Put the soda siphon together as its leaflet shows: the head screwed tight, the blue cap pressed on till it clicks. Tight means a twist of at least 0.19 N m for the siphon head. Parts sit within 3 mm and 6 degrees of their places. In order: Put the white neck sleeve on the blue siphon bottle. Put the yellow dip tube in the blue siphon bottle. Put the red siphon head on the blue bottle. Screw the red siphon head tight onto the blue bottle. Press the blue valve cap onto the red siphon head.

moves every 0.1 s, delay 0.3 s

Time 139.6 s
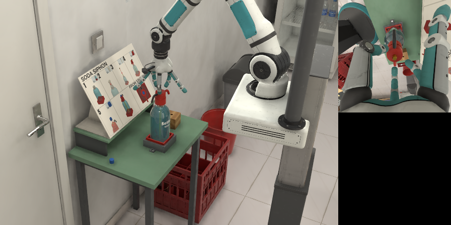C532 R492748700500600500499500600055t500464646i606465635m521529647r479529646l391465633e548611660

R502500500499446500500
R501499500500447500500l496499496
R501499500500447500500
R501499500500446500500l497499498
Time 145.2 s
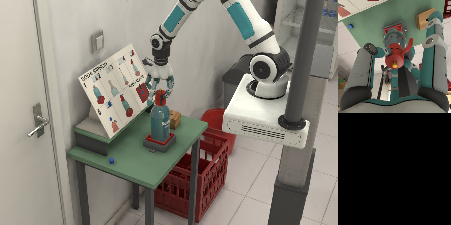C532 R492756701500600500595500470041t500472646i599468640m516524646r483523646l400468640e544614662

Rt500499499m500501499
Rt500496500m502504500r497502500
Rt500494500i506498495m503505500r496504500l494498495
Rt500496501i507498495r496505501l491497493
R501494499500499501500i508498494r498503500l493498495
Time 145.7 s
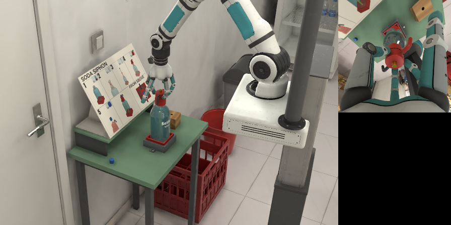C532 R492756701500600500590500457045t500470645i599468640m518525646r482525646l400468640e544614662

R501483499500498501500i508497493l495498496
R501479500500488500500t500499500l496498496
R501486500500469500500l495498495
R501494500500454500500i504499496
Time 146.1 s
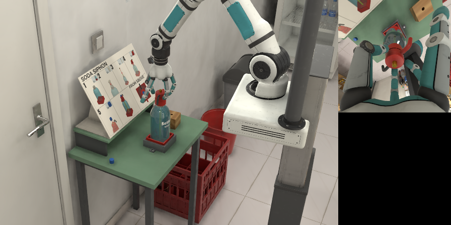C532 R492755701500600500591500458055t500465646i606466635m521529646r479529646l395466636e545614662

R501498500500449500500l496499497
R501499500500448500500i503500498
R501499500500448500500l496499496
R501499500500448500500i504499496l497499497
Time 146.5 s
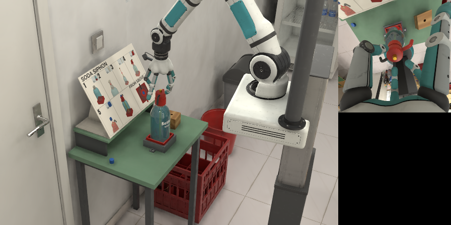C532 R492749700500600500600500506056t500464646i609464633m521529646r479529646l393465634e548611660

R501499500500448500500
R501499500500448500500i502499498
R501499500500448500500
R501499500499448500500
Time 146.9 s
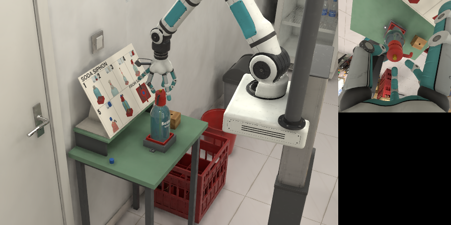C532 R492749700500600500567500574056t500464646i611464631m521529646r479529646l388464630e548611660

R501499500499448500500
R501499501500448500500
R501500500500448500500
R501500500500448500500
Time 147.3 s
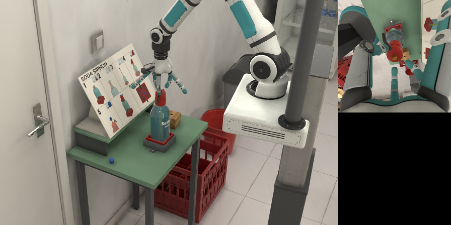C532 R492749700500600500505500600056t500464646i613463629m521529646r479529646l388463630e548611660

R501499500500447500500
R502499500500447500500
R502501500500449500500
R501504500500451500500
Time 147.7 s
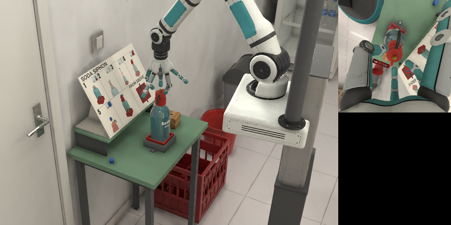C532 R492749701500600500426500568056t500464646i613463629m521529646r479529646l388463630e547611660

R501510500500463500500t500503500m498497500r502498500
R501518500500482500500t500507500m496494500r504495500
R501516499t500510500m495492500r506493500
R501507500t500502499m499498499r501498499
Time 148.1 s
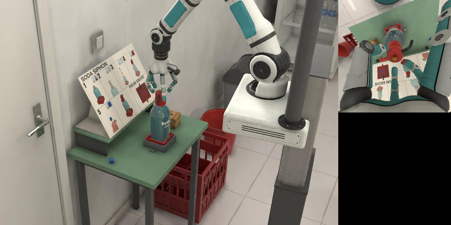C532 R492750701500600500400500508056t500464646i613463629m521529646r479529646l388463630e547612660

Rt500509496i497501503m495493497r505493497l503501503
Rt500518490i494502505m491487492r509488493l506502505
Rt500522488i494502505m488483490r511484491
R501499500500509500500t500521489i494502505l506502505
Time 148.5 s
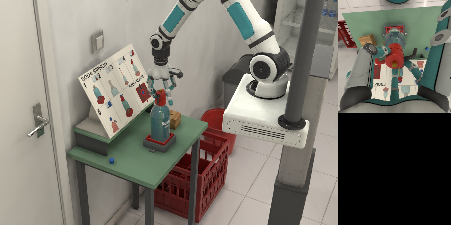C532 R492756701500600500400500492044t500470646i613463629m518524646r483524646l388463630e544614662

R501498500500524500500i494502505l506502505
R501498500500538500500i494502505m488484491l506502505
R501498500500547500500i494502504r510484492l506502504
R501498500500551500500i495502504l505502503
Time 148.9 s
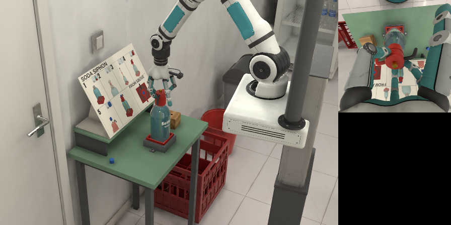C532 R492756701500600500400500502040t500473645i606466635m517523645r484523645l394466635e544614662

R501499500500552500500
R501499500500553500500i496501502l505502503
R501498500500553500500i500499500l506502503
R501499500500553500500
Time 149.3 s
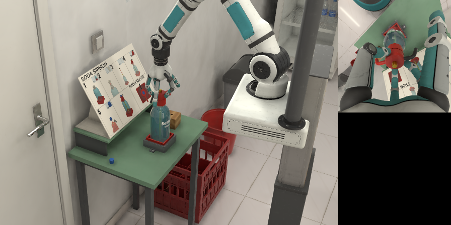C532 R492756701501600500424500566040t500472645i600468640m517523645r484523645l402468641e544615662

R501499500500553500500l504501502
R501498500500553500500l504501502
R501499500500553500500
R501499500500553500500
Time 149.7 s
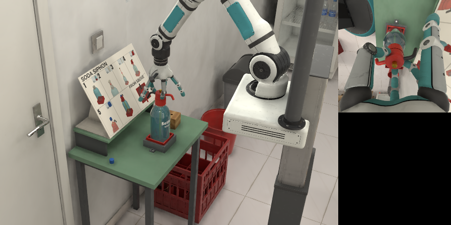C532 R492756701500600500483500599040t500472645i597468642m517523645r484523645l407470643e544615663

R501498500501552500500
R501499500501552500500
R501499499500553500500
R501498499500553501500
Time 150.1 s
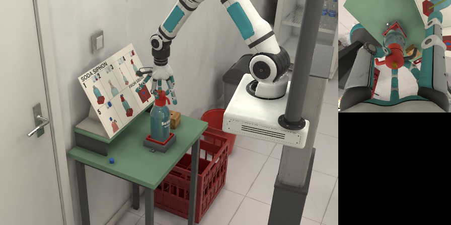C532 R492756701500600500566500575040t500472645i599467640m516523645r484523645l411471645e544615663

R501499500500553500500t500519490m489485491
R501499500500548500500t500510496m494492496r505492496
R501498500500540500500t500500499m499500500r500500501
R501498500500527500500t500499500m500501500r500501500
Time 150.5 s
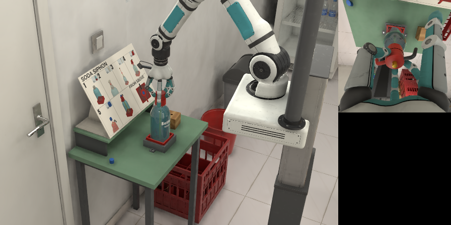C532 R492757701500600500599500516040t500473645i599467640m517523645r484523645l411471645e544615662

R501499500m500501500r499500500
Rt500500499r499500499
Rt500499500m500501500r499501500
Rt500497500m502503500r498502500
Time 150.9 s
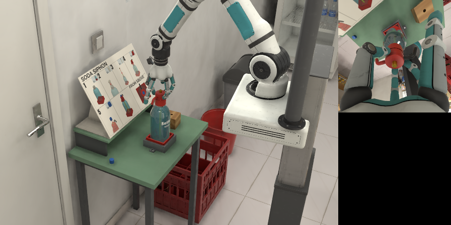C532 R492756701500600500591500459043t500470645i599467640m518524646r484524646l411471645e544615663

Rm502503499
R501492499i503499498m502502500r498502500l494498497
R501480499500498500500t500498500i506498495m501502500r498502500l487496492
R501479500500483500500t500498501i505499496m501502501l484495490
R502488500500463500500t500498501i510497492r498501501l487496491
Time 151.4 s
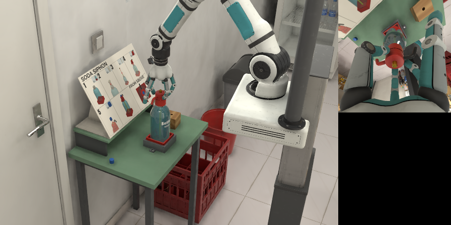C532 R492756701500600500591500458049t500468645i599467640m519526646r482526646l411471645e544615663

R501496500500451500500t500498501i510497491l490497492
R500498500500447500500i509497493l492497494
R501499500500447501500i507498494l494498495
R502499500500447501500i504499496
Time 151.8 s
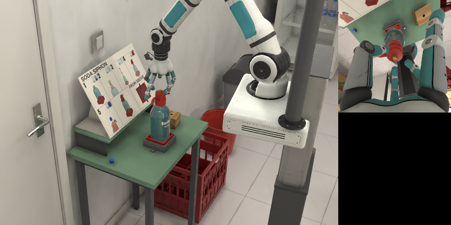C532 R492750700500600500600500493054t500465646i605466636m520529646r479528646l395466635e547611660

R502499500500447500500i503499497
R501499500500446500500
R500499500500446500500
R501499501500447500500
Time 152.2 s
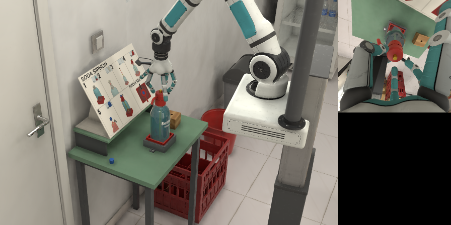C532 R492750700500600500581500558055t500464646i612464630m521529646r479529647l388464630e548611660

R501499500500447500500
R501500500500447500500
R501500500500447500500
R501499500500446500500
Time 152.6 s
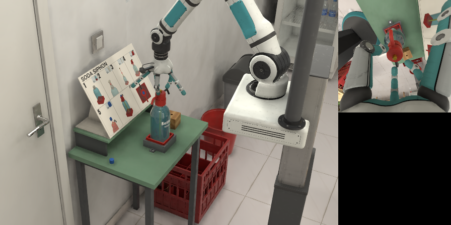C532 R492750701500600500515500599055t500464646i613463629m521529646r479529647l388464629e547611660

R501499500500446500500
R501499500500447500500
R501499500500447500500
R501499500500447500500
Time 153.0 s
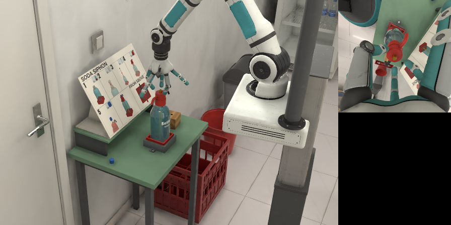C532 R492750701500600500440500580055t500464646i613463629m521529646r479529647l388464629e547611660

R501499500500447500500
R501499500500446500500
R501499500500446500500
R501499500500447500500
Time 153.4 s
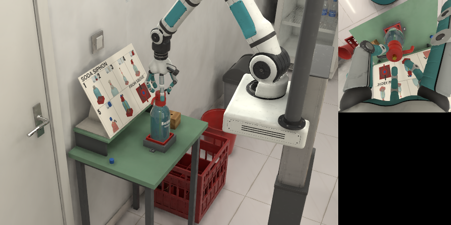C532 R492750701500600500401500513055t500464646i613463629m521529646r479529647l388464629e547611660

R502500500500447500500
R502500500500447500500
R501499500500447500500
R501499500500446500500
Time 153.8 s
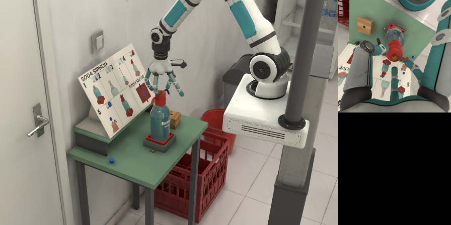C532 R492750701500600500422500438055t500464646i613463629m521529646r479529647l388464629e547611660

R501499499500446500500
R501500499500447501500
R501502500500448501500
R501508500500456500500t500502500m499498500r502497500
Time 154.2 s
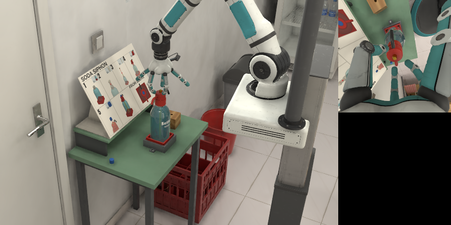C532 R492750701500600500490500401055t500464646i613463629m521529646r479529647l388464629e547611660

R501516500500476500500t500506500m497495500r504496500
R501518500500492500500t500509500m495493500r504496500
R502510500t500504500m497496500r504495500
Rt500499500m500501500r503495500
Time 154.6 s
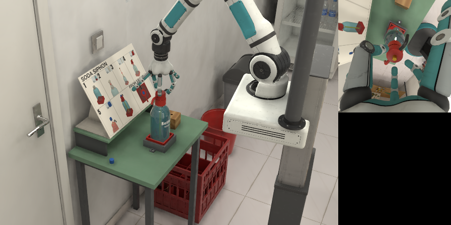C532 R492752700500600500563500423053t500466646i613463629m520528646r480527647l388464629e545613661

Rt500507497i498501502m496494497r504494497l501500501
R501500500t500517492i494502505m492488494r508489493l506502505
R501500500500506500500t500525486m488482490r512484489
R501499500500519500500t500524487i494502505l506502505
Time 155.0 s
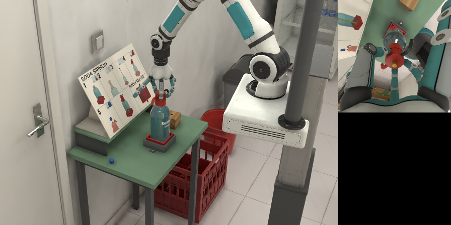C532 R492756700500600500565500424044t500469647i613463629m518525647r483523647l388464629e544614662

R501499500500533500500i494502505m488483490l506502505
R501499500500544500500i494502505r511483490l506502505
R501499500500549500500i494502504l506502504
R502499500500551500500i494502504l506502504
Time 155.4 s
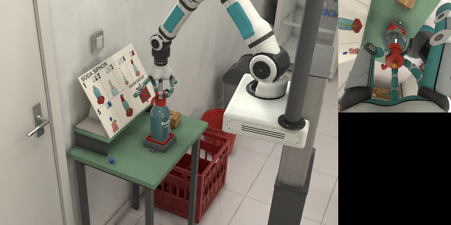C532 R492757700500600500550500413039t500472645i606465634m517523646r485523646l394466635e544615662

R502499500500552500500i494502504r510483490l507502504
R502499500500552500500i493502504l507502504
R501499500501552500500i494502504l507502504
R501499500501552500500
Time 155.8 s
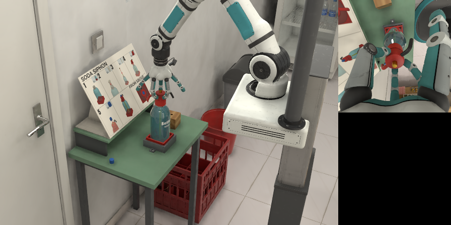C532 R492757701500600500489500401039t500472645i600468639m516523646r485522646l400468639e544615663

R501499499500552500500i497501502m489483490l504501502
R501499499500552500500i499500500l503501501
R501499500500552500500
R501499500500552500500
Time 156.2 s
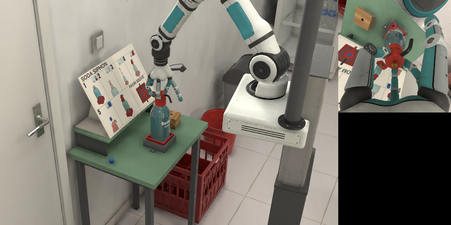C532 R492757701500600500423500437039t500472645i593470644m516523646r484522646l408470644e544615662

R502499499500552500500i498501501
R502499499500552500500
R501499499500552500500
R501499499500552500500
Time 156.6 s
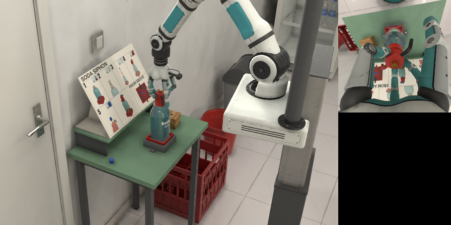C532 R492757701500600500402500518039t500472645i592470644m516523645r484522646l411471645e544615663

R501499499500552500500
R501499499500552500500
R501499500500552500500
R501499500500552500500
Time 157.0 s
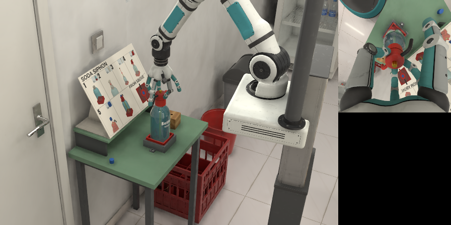C532 R492757701500600500435500576039t500472645i590471645m516523645r484522646l411471645e544615663

R501499499500548500500
R501499499500539500500
R501499499500531500500
R501499500500527500500
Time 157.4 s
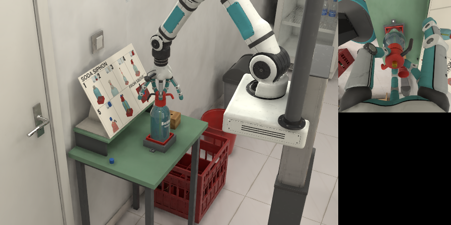C532 R492757701500600500507500600039t500472645i590471645m516523645r484522646l411471645e544615663

R500499500500525500500i499500500m487483490r508482491
R500499500500524500500
R500499500500520500500m485484490r505481491
R500499500500511501500
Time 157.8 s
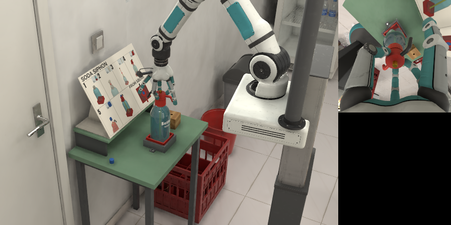C532 R493757700500600500554500584039t500472645i590471645m519522646r487523646l411471645e544615663

hold
R500499500500501500500
Rm483485490r503480491
hold
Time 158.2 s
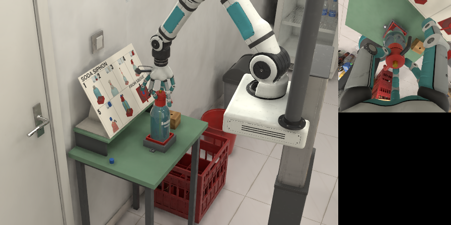C532 R492757700500600500574500567040t500472645i589471645m520521646r488524646l411471645e544615663

Rt501515492m486486491r506484492
Rt501506499i499500501m494498500r498495500l501500501
Rt500477507i498501501m512522507r481520507l502501501
Rt500448504i497501501m523537505r471535505l503501501
Rt500446501i497501501m528541501r470538501l503501501
Rt500463496m521530496r476531496
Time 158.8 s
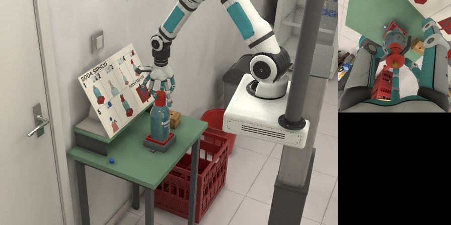C532 R492757701500600500574500567040t500472646i589471645m520521646r488524646l411471645e544615663

Rt500483495m514520494r484520494
Rr492511496
Rt500496498
hold
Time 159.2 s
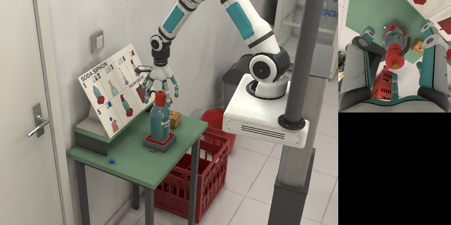C532 R492757701500600500575500567141t500418650i586472646m545562651r455562651l414472646e544615663

R501496500t500507500i497501500m498498500r501498500l503501500
R501488500t500512500i494502500m496495500r503495500l507502500
R501477499t500512500i491503500m494492500r505493500l509503500
R500466497t500509500i491503500m494492500r506492500l510503500
